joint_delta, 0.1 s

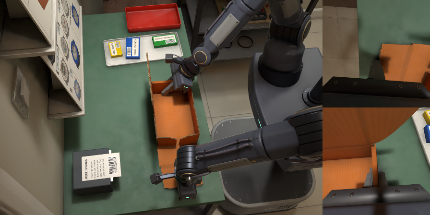R joints -45 44 -34 119 64 -7 -47, 498 -98 22, 55 1 -84, 0 -100 -1, 9. L joints 3 37 -4 96 -25 48 10, 492 267 14, 0 1 -100, -1 -100 -1, 0. Torso joints 424. Base. Camera 621 554 1035, -8 -49 -87, -99 12 3

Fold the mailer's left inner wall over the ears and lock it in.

R557496572505452438525497 L490483508496507525503500 T499 B500500500
